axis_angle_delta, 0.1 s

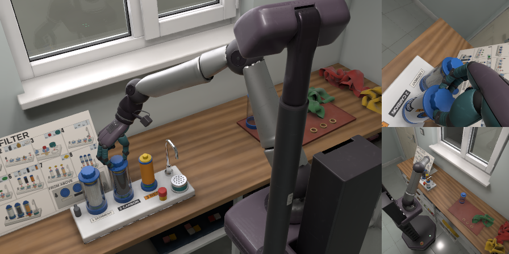R 472 358 1001, -1 -1 -100, -5 100 -1, 34, tips 15 21 124, 24 69 125, 6 70 125, -9 40 62, -21 39 56. Base. Camera -507 595 1868, 70 -37 -61, -49 -87 -4

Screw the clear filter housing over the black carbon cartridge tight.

position: 0.0 -0.1 -0.1; rotation: 0.01 -0.01 -1.00 31.5; gripper: 1.9; thumb: 0.2 2.1 -0.5; index: -0.1 -0.8 -0.2; middle: 0.0 -0.9 -0.3; ring: 0.0 0.0 -0.3; little: 0.1 0.1 -0.2
base: 0.0 0.0 0.0
